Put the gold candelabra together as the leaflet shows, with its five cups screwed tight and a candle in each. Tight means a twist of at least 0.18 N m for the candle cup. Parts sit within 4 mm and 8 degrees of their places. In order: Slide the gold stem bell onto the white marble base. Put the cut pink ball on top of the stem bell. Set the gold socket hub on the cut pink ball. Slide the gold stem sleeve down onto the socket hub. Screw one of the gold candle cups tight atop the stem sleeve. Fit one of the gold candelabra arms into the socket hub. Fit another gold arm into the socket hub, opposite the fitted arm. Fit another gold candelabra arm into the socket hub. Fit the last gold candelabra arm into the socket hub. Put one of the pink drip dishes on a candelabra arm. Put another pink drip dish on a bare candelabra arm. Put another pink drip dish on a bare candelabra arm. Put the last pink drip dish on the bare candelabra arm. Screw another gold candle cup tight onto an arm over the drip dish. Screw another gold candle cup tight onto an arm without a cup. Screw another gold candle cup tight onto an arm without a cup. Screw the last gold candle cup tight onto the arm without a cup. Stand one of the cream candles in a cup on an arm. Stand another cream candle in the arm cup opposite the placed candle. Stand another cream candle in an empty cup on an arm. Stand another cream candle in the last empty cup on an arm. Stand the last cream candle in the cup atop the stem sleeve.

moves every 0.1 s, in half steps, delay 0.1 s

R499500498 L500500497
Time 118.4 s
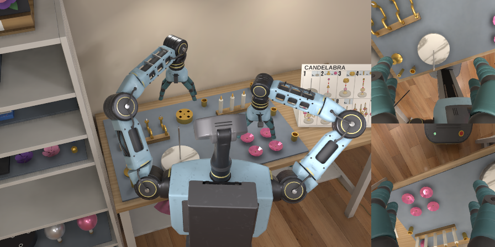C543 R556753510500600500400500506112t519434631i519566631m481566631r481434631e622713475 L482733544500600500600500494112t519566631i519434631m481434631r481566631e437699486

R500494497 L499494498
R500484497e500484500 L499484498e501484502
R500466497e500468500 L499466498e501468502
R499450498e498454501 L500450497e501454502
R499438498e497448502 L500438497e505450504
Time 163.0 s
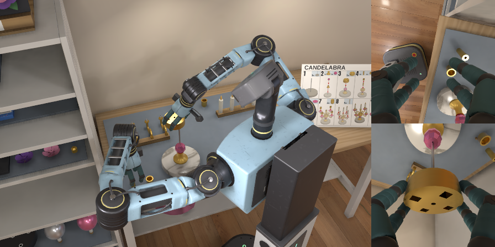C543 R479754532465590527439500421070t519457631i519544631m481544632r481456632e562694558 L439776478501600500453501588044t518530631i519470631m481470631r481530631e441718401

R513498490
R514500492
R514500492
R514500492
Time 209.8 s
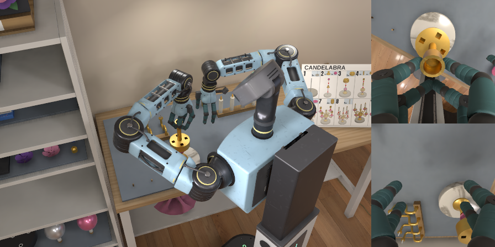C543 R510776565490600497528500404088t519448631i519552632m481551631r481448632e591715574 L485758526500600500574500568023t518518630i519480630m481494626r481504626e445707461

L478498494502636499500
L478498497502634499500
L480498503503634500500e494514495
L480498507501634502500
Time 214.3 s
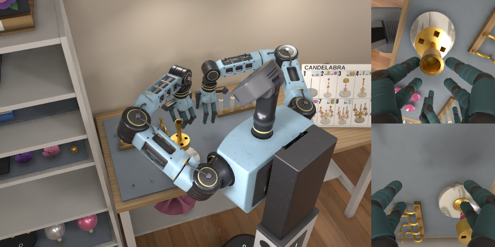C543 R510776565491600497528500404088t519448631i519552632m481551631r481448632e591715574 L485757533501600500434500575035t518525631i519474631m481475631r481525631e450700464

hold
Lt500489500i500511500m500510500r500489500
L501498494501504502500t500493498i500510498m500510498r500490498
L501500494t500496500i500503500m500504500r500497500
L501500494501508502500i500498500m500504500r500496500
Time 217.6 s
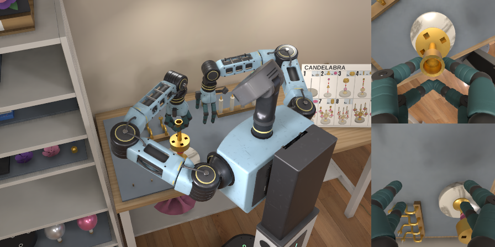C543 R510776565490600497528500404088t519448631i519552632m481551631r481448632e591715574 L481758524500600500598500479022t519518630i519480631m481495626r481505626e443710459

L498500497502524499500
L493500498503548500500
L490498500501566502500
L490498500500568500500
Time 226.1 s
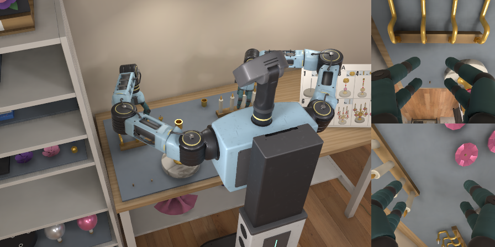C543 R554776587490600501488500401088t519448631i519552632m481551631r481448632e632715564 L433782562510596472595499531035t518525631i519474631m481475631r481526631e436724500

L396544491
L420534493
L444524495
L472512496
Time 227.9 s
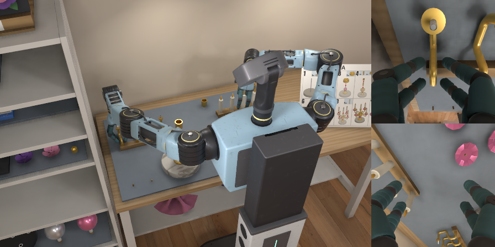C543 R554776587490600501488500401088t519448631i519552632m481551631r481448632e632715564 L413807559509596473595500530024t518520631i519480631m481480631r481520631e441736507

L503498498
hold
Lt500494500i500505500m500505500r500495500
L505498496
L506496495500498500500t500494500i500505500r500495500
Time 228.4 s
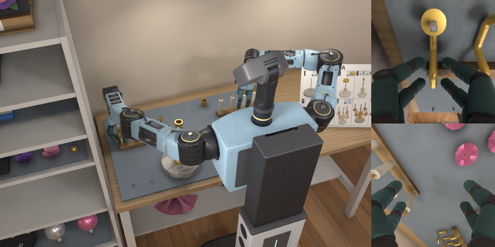C543 R554776587490600501488500401088t519448631i519552632m481551631r481448632e632715564 L413807559509596473595500530021t518518631i519481631m481481631r481519631e441736507

Lt500494500i500505500m500505500r500495500
Lt500494500i500505500m500505500r500495500
L502498496t500494500i500505500m500505500r500495500
Lt500498500i500505500m500505500r500495500
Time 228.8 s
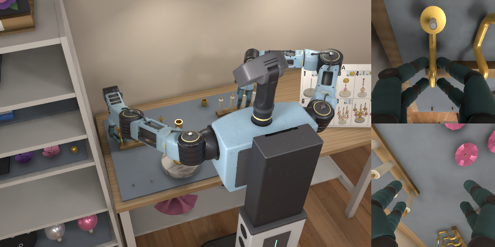C543 R554776587490600501488500401088t519448631i519552632m481551631r481448632e632715564 L413807559509596473595500531009t518511632i519487631m481487631r481513631e440736506

Lt500500499i500500499m500499500r500495500
Lt500494497i500507497m500506497r500494497
Lt500487495i500515493m500515493r500486493
L502496499t500483492i500524488m500525487r500479488
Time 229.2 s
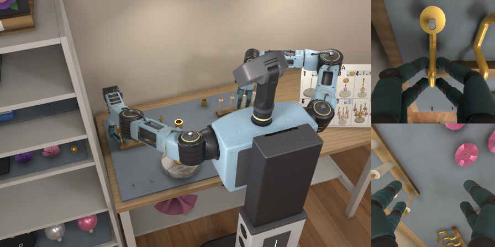C543 R554776587490600501488500401088t519448631i519552632m481551631r481448632e632715564 L413807559509596473595500531007t518510631i519487631m481487631r481510631e440736506

L502480499t500483492i500525487m500525487r500478488
L503458500t500484492
L508434507500502500500
L518416514500506500500
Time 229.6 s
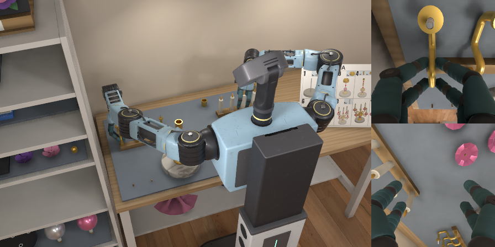C543 R554776587490600501488500401088t519448631i519552632m481551631r481448632e632715564 L413803559509596473595500530005t518509631i519488631m481488631r481510630e439735505

L540398533501518502500
L562386548501530502500
L584382561500546500500
L598386563500556500500
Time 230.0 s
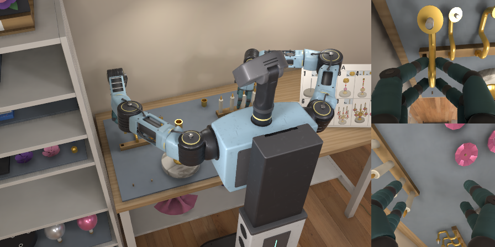C543 R554776587490600501488500401088t519448631i519552632m481551631r481448632e632715564 L420785566505596473598500518005t518509631i519488631m481488631r481510630e440728507

L616400553500562500500e541446541
L631414536500562500500e532452526
L644434511502562499500e515458506
L653454489502562499500e506462495
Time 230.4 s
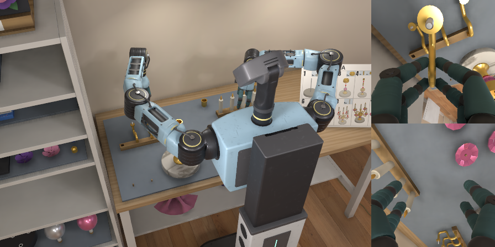C543 R554776587490600501488500401088t519448631i519552632m481551631r481448632e632715564 L441767575494596473598501480005t518509631i519488631m481488631r481510630e446718513

L656474467500562497500e502468493
L655488450500562497500e501476494
L649496432500562497500e500478493
L641500415500562497500e500472490
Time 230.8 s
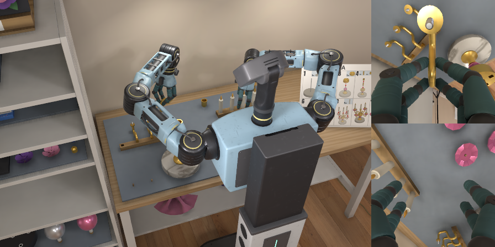C543 R554776587490600501488500401088t519448631i519552632m481551631r481448632e632715564 L468763570484596479583502444005t518509631i519488631m481488631r481510630e446712512

L622502392499562496500e494472482
L600502374498562497500e485480474
L571504363498558497500e473492465
L550510364498554497500e471496462
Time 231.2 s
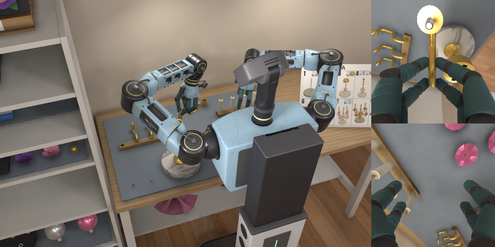C543 R554776587490600501488500401088t519448631i519552632m481551631r481448632e632715564 L489763552477596487555502416005t518509631i519488631m481488631r481510630e445707508

L529518390496542495500
L517524424496530495500
L510518460498516497500
L504510482
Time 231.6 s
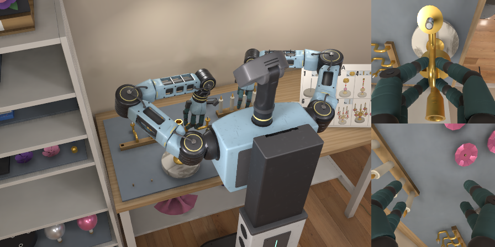C543 R554776587490600501488500401088t519448631i519552632m481551631r481448632e632715564 L494766534475597493532501405005t518509631i519488631m481488631r481510630e441707503

L502502493
hold
L500500497499500498500
hold
hold
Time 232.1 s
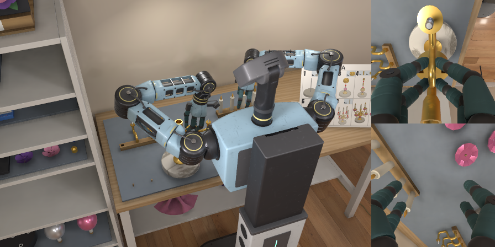C543 R554776587490600501488500401088t519448631i519552632m481551631r481448632e632715564 L495767533476597493531500405005t518509631i519488631m481488631r481510630e440707502

Lt500485493
L500500497501502502500
L500504497
L500506497501504502500
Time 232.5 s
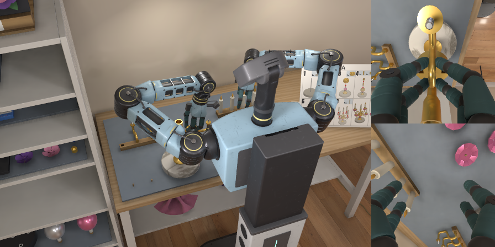C543 R554776587490600501488500401088t519448631i519552632m481551631r481448632e632715564 L495767533476597493530500405005t518509631i519488631m481488631r481510630e440707502

L499508498501504502500
L499510498
L499510498
L500512497
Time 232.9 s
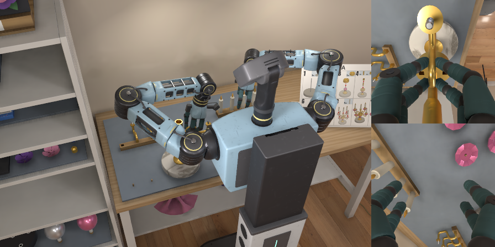C543 R554776587490600501488500401088t519448631i519552632m481551631r481448632e632715564 L494769533475597494528501404005t518509631i519488631m481488631r481510630e440708502

L500512497
L500512497
L500512497
L500512497
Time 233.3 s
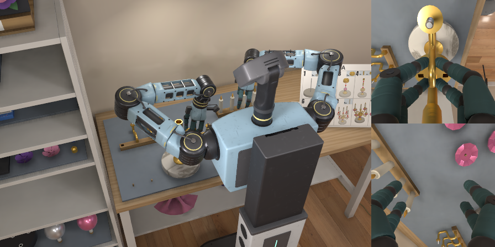C543 R554776587490600501488500401088t519448631i519552632m481551631r481448632e632715564 L494771533474596494528501404005t518509631i519488631m481488631r481510630e440709503

L500512497
L500512497502500499500
L502512499
L502512499
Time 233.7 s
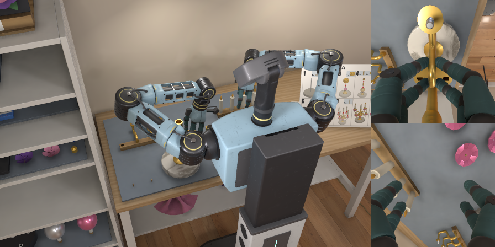C543 R554776587490600501488500401088t519448631i519552632m481551631r481448632e632715564 L494774532475597494528501404005t518509631i519488631m481488631r481510630e440710503

L502512499
L502512499
L502512499
hold
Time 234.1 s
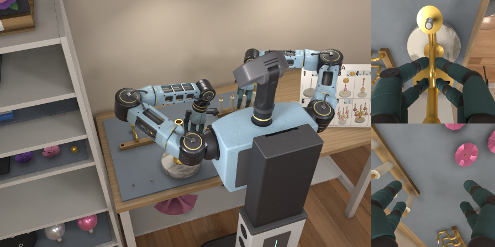C543 R554776587490600501488500401088t519448631i519552632m481551631r481448632e632715564 L494776533475597494528502404005t518509631i519488631m481489631r481510631e440711503

hold
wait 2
L502500499500502500500t500493497i500513494m500513495r500489495
Lt501500500i500501500m500501500r500501500
Lt500502500i500498500m500498500r500502500
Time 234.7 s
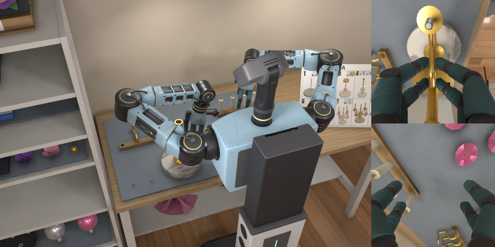C543 R554776587490600501488500401088t519448631i519552632m481551631r481448632e632715564 L494776533475597494528502404005t518509631i519488631m481488631r481510631e440712503

L503498498t500504500i500496500m500496500r500504500
L506484498t500511500i500491500m500490500r500509500
L509468498t500511500i500490500m500490500r500510500
L511454504t500507500i500495500m500495500r500507500
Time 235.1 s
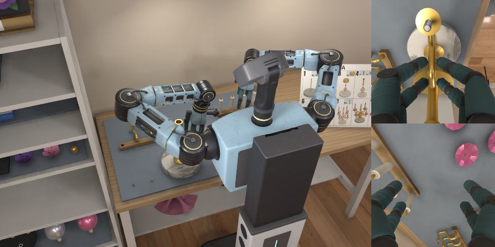C543 R554776587490600501488500401088t519448631i519552632m481551631r481448632e632715564 L494776533475597494527502404015t519514631i519483631m481484631r481515631e440711504

L510450513500496500500i500499500r500503500
L495462536500490500500e513480508
L480480566500480500500
L461502595498460501500
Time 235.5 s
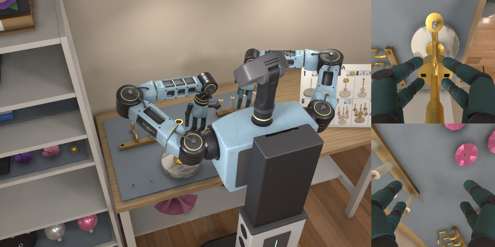C543 R554776587490600501488500401088t519448631i519552632m481551631r481448632e632715564 L496768535475597494530502404027t519521631i519478631m481479631r481521631e442708504

L448518613498442501500
L434532618500428503500
L419542612501422502500
L401546591501420502500
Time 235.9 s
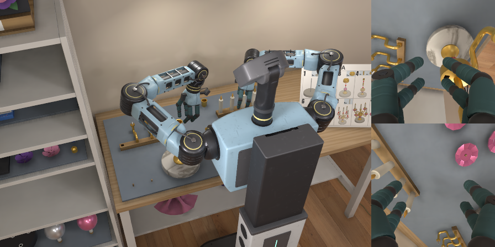C543 R554776587490600501488500401088t519448631i519552632m481551631r481448632e632715564 L488770554478596484558500418026t519521631i519479631m481479631r481521631e445710509

L384550568501420502500
L370550544502420503500
L360550524501420504500e484528489
L356546506500420503500
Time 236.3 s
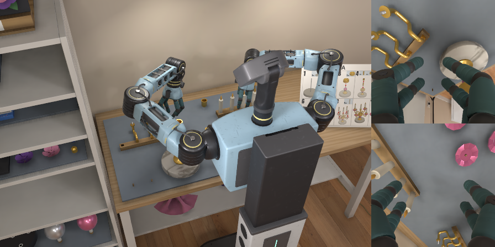C543 R554776587490600501488500401088t519448631i519552632m481551631r481448632e632714564 L469778568488596475590499456026t519521631i519479631m481479631r481521631e445717511

L358546495501422502500
L366542486501426502500
L377538480500432503500
L404528480500446503500
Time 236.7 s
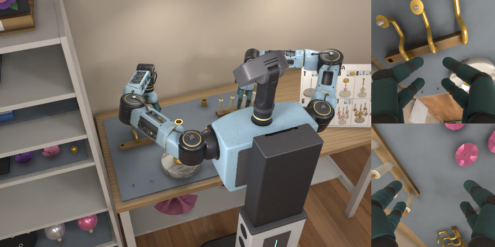C543 R554776587490600501488500401088t519448631i519552632m481551631r481448632e632714564 L444786569501596471600499502026t519521631i519479631m481479631r481521631e441722508

L432520484501462502500
L463510488501480502500
hold
hold
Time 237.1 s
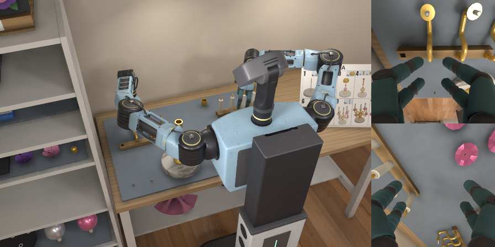C543 R554776587490600501488500401088t519448631i519552632m481551631r481448632e632714564 L430791566509596473596499529026t519521631i519479631m481479631r481521631e440725506

hold
hold
L500518497500498500500
L501538494500496500500
L500560493
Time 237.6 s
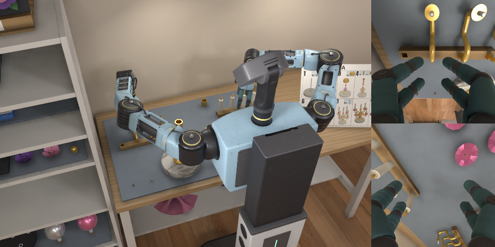C543 R554776587490600501488500401088t519448631i519552632m481551631r481448632e632714564 L430791566509596473595500530026t519521631i519479631m481479631r481521631e440725506

L501570492
L501566492
L502550493
L502528496501500502500
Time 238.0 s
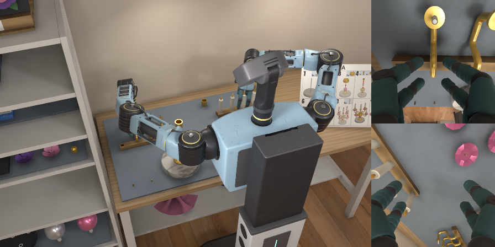C543 R554776587490600501488500401088t519448631i519552632m481551631r481448632e632714564 L429803565509596472595500531026t519521631i519479631m481479631r481521631e440730507

hold
L502502499
hold
hold
L503498498t500495500i500506500m500505500r500495500
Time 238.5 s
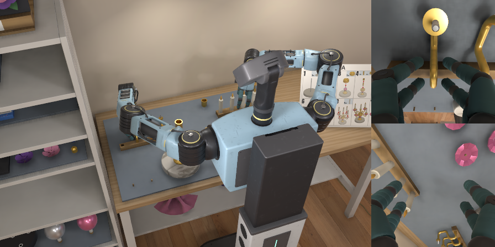C543 R554776587490600501488500401088t519448631i519552632m481551631r481448632e632714564 L429807565508596473595500531026t519521631i519479631m481479631r481521631e441732507

L505498496500502500500
Lt500495500i500506500m500505500
Lt500495500i500506500m500505500r500495500
Lt500495500i500506500m500505500r500495500
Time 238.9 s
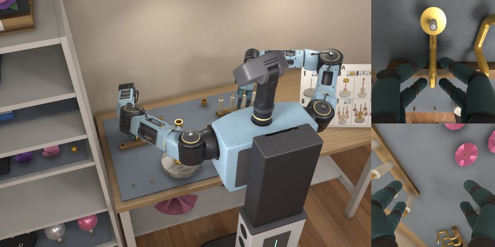C543 R554776587490600501488500401088t519448631i519552632m481551631r481448632e632714564 L430807564508596473595500530016t519516631i519484631m481484631r481517631e441732507

Lt500495500i500506500m500505500r500495500
Lt500495500i500506500m500505500r500495500
Lt500500499i500501499m500505500r500495500
Lt500496498i500508497m500506498r500495498
L500496497t500490495i500517492m500515493r500486493
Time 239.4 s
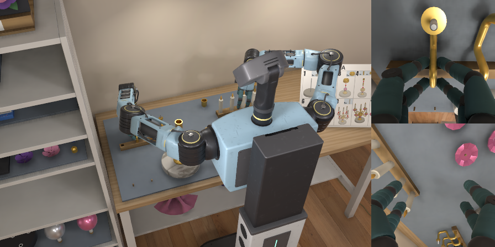C543 R554776587490600501488500401088t519448631i519552632m481551631r481448632e632714564 L430807564508596473595500530009t519512631i519488632m481488632r481512632e441732507

L500482497t500484493i500524487m500522488r500478488
L502464499t500484492i500525486m500523487r500477487
L501448502i500524487r500478488
L501440502t500485493
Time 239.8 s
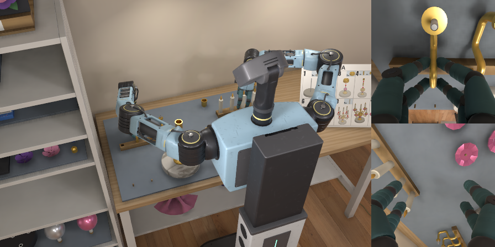C543 R554776587490600501488500401088t519448631i519552632m481551631r481448632e632714564 L430803565508596473595500530005t519511630i519490631m481490631r481511631e440731507

L500448500
L502464499
hold
L502492499
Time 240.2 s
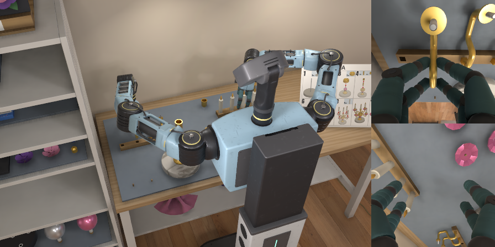C543 R554776587490600501488500401088t519448631i519552632m481551631r481448632e632714564 L430795565508596473595500530005t519511630i519490631m481490631r481511631e439727506

hold
hold
hold
B496500500
B485500500
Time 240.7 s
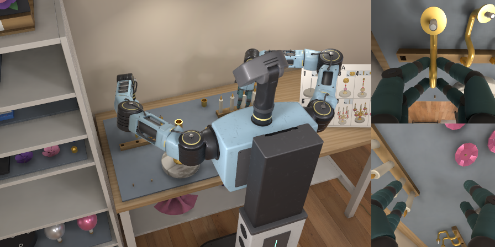C543 R554776587490600501488500401088t519448631i519552632m481551631r481448632e632714564 L430795565508596473595500530005t519511630i519490631m481490631r481511631e439727506

B469500500
B455501500
B447501499
B444501499
